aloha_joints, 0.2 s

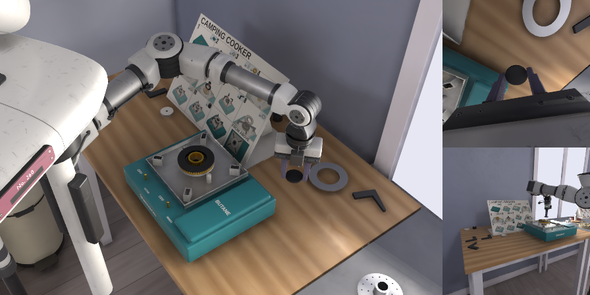R joints 15 101 98 87 79 84 69, 549 -482 108, 1 0 -100, 20 -98 0, 43. Torso joints 600. Base. Camera -363 -657 1089, 66 27 -70, 38 -93 -1
[0.257, 1.769, 1.703, 1.512, 1.376, 1.458, 1.198, 0.39, 0.600, 0.000, 0.000, 0.000]

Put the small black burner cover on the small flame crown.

[0.110, 1.807, 1.667, 1.711, 1.354, 1.456, 1.146, 0.30, 0.600, 0.000, 0.000, 0.000]
